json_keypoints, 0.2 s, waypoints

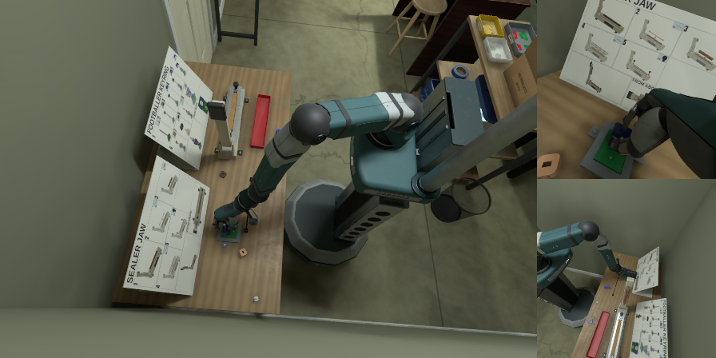R 546 329 876, -3 38 -92, 100 7 0, 21, tips 15 21 125, 15 72 126, 6 43 71. Base. Camera 422 592 1987, -1 -41 -91, -99 -15 7
{"arm": {"points": [549.5, 283.4, 986.9, 525.7, 327.9, 876.1, 566.9, 330.8, 876.1], "thumb": [14.7, 21.5, 124.6], "index": [14.7, 72.1, 125.8], "middle": [6.1, 43.4, 71.1]}, "base": [0.0, 0.0, 0.000]}

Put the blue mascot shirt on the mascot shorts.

{"arm": {"points": [549.4, 283.3, 987.6, 526.5, 327.9, 876.8, 565.9, 330.7, 876.8], "thumb": [15.0, 21.7, 124.4], "index": [15.2, 70.9, 125.2], "middle": [6.1, 43.7, 73.6]}, "base": [0.0, 0.0, 0.001]}
